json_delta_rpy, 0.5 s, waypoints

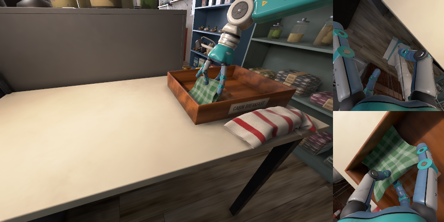R 461 -413 93, 9 33 -94, -25 -91 -34, 0, tips 0 -2 121, 76 0 122, 0 12 121, -76 0 122. L 323 365 160, 1 -1 -100, 95 -32 1, 58, tips 0 35 123, 97 0 108, 0 -36 123, -96 0 108. Base. Head -31 35. Camera 151 -46 289, 69 -43 -58, -52 -85 0

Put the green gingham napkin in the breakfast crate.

{"right": {"position": {"x": -7.4, "y": -23.6, "z": -14.0}, "thumb": {"thumb_x": 0.0, "thumb_y": 8.6, "thumb_z": -5.4}, "index": {"index_x": -0.3, "index_y": 0.0, "index_z": 0.2}, "middle": {"middle_x": 0.0, "middle_y": -12.3, "middle_z": -7.3}, "ring": {"ring_x": 0.3, "ring_y": 0.0, "ring_z": 0.2}}, "left": {"position": {"x": 0.2, "y": 0.0, "z": 0.8}, "thumb": {"thumb_x": 0.0, "thumb_y": -0.2, "thumb_z": 0.4}, "index": {"index_x": -0.8, "index_y": 0.0, "index_z": 0.4}, "middle": {"middle_x": 0.0, "middle_y": 0.2, "middle_z": -0.1}, "ring": {"ring_x": 0.9, "ring_y": 0.0, "ring_z": 0.4}}}
